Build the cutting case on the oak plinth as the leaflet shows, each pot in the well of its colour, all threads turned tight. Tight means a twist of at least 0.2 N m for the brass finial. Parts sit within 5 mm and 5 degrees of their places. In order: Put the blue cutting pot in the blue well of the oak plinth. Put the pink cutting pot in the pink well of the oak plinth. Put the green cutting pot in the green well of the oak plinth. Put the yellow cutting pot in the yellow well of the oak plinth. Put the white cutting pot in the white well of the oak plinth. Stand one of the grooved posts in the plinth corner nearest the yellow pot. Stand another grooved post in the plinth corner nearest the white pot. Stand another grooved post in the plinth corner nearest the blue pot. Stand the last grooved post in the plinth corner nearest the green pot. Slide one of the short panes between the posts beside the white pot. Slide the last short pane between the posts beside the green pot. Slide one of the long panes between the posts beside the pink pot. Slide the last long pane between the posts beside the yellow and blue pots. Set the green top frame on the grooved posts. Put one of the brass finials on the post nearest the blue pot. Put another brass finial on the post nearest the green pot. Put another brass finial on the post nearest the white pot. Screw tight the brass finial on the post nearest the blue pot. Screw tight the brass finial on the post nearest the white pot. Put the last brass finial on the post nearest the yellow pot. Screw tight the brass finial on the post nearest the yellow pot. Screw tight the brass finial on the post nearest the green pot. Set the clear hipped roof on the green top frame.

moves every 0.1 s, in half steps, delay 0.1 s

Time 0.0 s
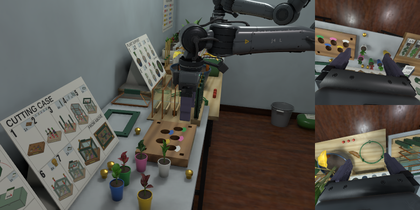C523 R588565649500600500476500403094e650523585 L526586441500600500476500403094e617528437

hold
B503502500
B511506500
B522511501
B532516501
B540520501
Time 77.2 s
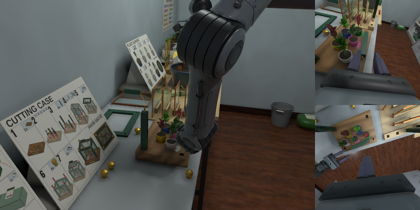C523 R540571512500600500536500593000e531472578 L535625474514546588599500485038e525526377

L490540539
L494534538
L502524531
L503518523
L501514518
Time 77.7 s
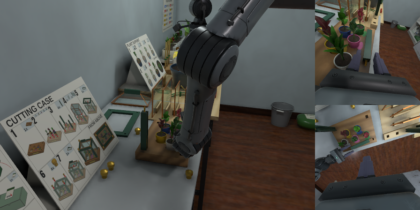C523 R540571512500600500536500593000e531472578 L534634483514545588599500485038e527534387

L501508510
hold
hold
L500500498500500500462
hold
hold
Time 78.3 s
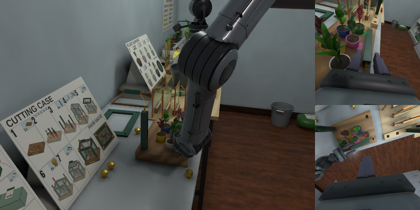C523 R540571512500600500536500593000e531472578 L534635485514545588599500485038e527535388

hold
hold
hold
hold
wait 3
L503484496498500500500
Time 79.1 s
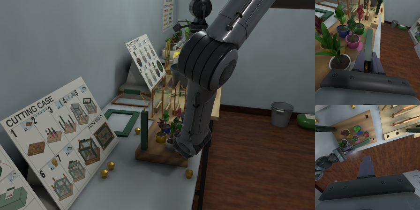C523 R540571512500600500536500593000e531472578 L534635485514545588599500485021e527535388

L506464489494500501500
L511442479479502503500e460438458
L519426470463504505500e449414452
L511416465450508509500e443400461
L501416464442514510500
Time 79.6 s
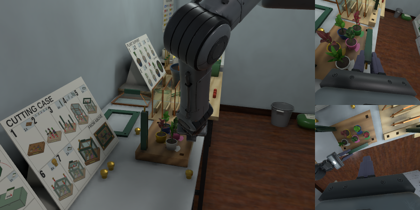C523 R540571512500600500536500593000e531472578 L537621480513564576599500483021e520522379

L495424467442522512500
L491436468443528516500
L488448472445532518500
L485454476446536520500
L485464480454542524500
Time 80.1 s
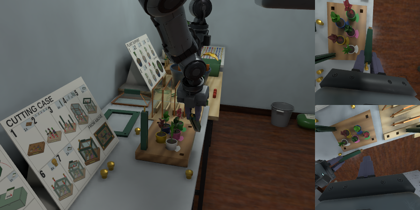C523 R540571512500600500536500593000e531472578 L535603471513595529592500460021e502499388

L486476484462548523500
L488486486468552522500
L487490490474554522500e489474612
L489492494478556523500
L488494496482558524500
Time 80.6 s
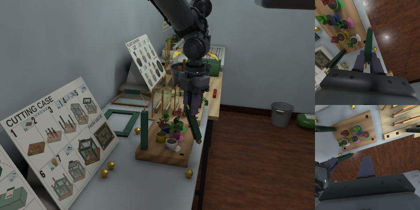C523 R540571512500600500536500593000e531472578 L532597467496600497563500422021e493489419

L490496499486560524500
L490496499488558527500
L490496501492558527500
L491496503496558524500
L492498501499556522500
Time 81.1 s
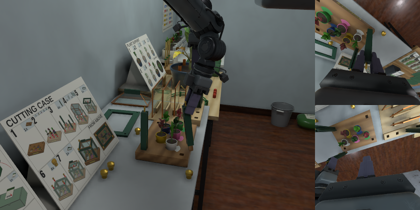C523 R540571512500600500536500593000e531472578 L529596467469595496511500401021e496487441

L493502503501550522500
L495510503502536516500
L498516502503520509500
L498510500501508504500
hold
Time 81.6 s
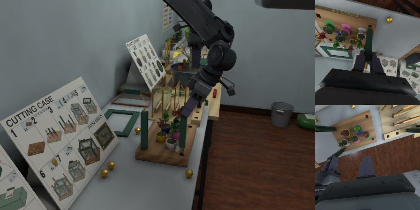C523 R540571512500600500536500593000e531472578 L528598467456589510476500403021e500490450

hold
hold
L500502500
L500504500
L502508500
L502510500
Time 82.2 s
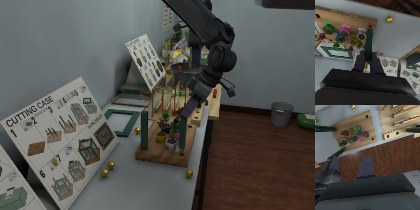C523 R540571512500600500536500593000e531472578 L528599467456589511476500403021e500491450

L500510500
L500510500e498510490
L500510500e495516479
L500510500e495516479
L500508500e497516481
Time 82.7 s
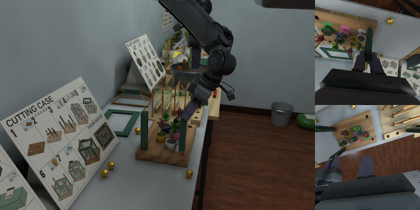C523 R540571512500600500536500593000e531472578 L528602467456589510476500403021e500494448

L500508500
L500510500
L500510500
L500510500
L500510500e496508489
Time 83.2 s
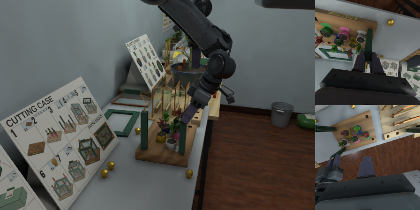C523 R540571512500600500536500593000e531472578 L528605467456589510476500403021e500497445

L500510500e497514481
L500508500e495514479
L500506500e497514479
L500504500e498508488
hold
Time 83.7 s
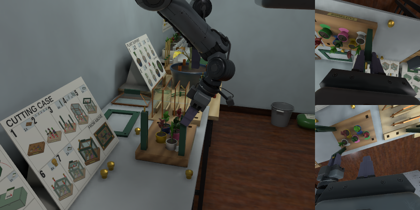C523 R540571512500600500536500593000e531472578 L528607467456589511476500403021e500500441

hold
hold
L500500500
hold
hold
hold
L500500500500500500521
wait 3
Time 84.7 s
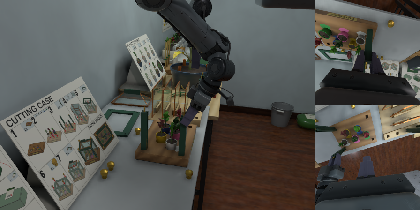C523 R540571512500600500536500593000e531472578 L528607467456589511476500403021e500501441

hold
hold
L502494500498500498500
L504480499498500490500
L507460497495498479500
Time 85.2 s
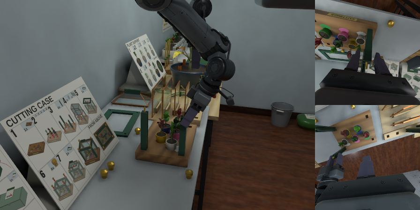C523 R540571512500600500536500593000e531472578 L528606467456589510476499403042e499500441

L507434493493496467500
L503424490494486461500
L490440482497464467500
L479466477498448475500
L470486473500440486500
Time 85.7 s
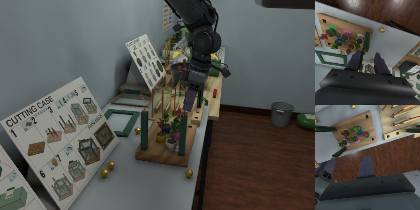C523 R540571512500600500536500593000e531472578 L528590464484599501496500400042e492479421

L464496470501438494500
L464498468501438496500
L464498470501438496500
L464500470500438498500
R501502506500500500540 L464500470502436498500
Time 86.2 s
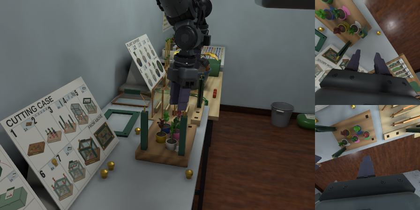C523 R540571512500600500536500593000e531472578 L519588457491599495548500412042e493478408

R507508521 L464500472502436498500
R512514540500498500500 L464498472502438498500
R518522567500496500500 L466498473502440498500e511494453
R524530584500496500500 L466500473502438498500e512494459
R527532591500496500500 L465500475502438498500
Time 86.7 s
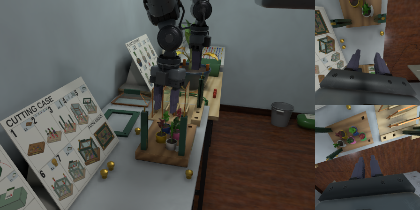C523 R543574521500600500534500594028e536474588 L509588448497600493589500455042e496477394

R527530589500494500500 L464498472504438501500
R525530589 L464498470504438501500
R525532591500496500500e612524577 L464500470502438500500
R525532591500494500500e623528571 L463500474502438500500
R527532591e627524557 L463498474504438501500
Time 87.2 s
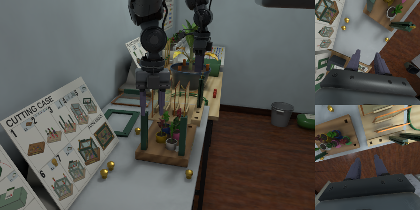C523 R550583546500600500530500595040e562479611 L499588441501600496599500515042e500478382

R525532591500496500500e623512545 L462498472504438503500
R525530591500494500500e609500528 L464500472502438502500
R525530591502494500500e602500521 L464500472502440502500
R520528580502496502500e589504511 L467498475502446502500
R517520559500496502500 L475498480502458502500
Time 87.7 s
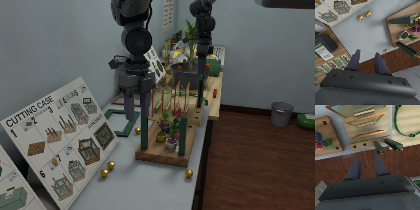C523 R557591572500600500526500597040e594482622 L488588433501600499573500568042e505478374

R509512536 L483500489500474500500
R504506517 L493500495500488500500
hold
L500500500
hold
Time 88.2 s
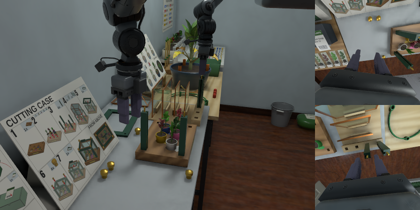C523 R560595581500600500524500597040e604481623 L485587430500600500555500583042e506479372

hold
R498514498
R498530498500502498500
R500544498
R500552500
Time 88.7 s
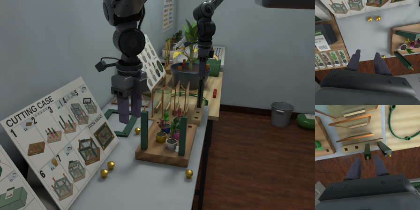C523 R559598581500600500525500597040e601483623 L485587430500600500556500583042e506479372

R500546500
R500534500
R500518500
hold
hold
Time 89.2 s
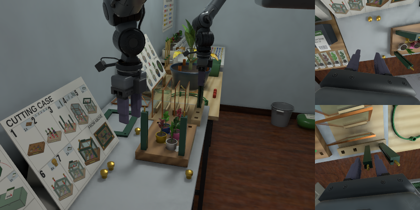C523 R559608581501600500525500597040e596487622 L485587430500600500556500583042e506479372

R500498500500500500460
R500500500
hold
hold
hold
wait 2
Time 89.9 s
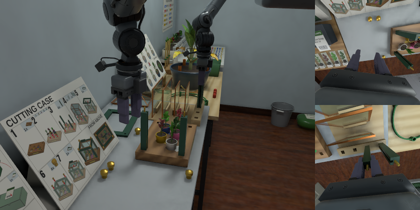C523 R559608581501600500525500597022e596487622 L485587430500600500556500583042e506479372

hold
R500480500
R500460500
R500438500
R500420500
R500406500500500500500
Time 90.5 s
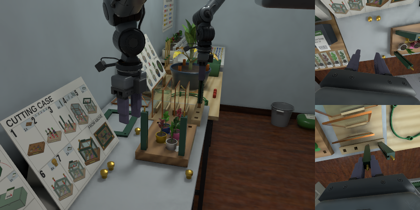C523 R559600580500600500525500597022e600484623 L485587430500600500556500583042e506479372

R498398500
R493398495
R482406483
R459434462e437484501
R438462442e387482495
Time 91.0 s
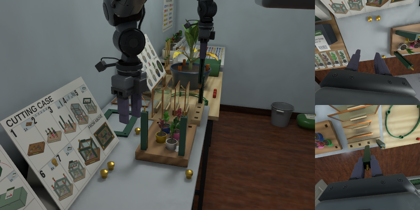C523 R558573579500600500525500597022e609477623 L485587430500600500556500583042e506479372

R425482432e369490485
R426496428e370496475
R424500426e372490463
R424500426e378482453
R423500430e391484445
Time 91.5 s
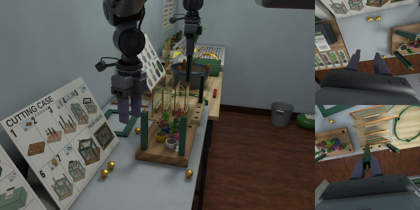C523 R538568561500600500525500597022e575474618 L485587430500600500556500583042e506479372

R423500430
R426498428
R426500428e416484429
R425510430e422484426
R432524437498498500500e436502430
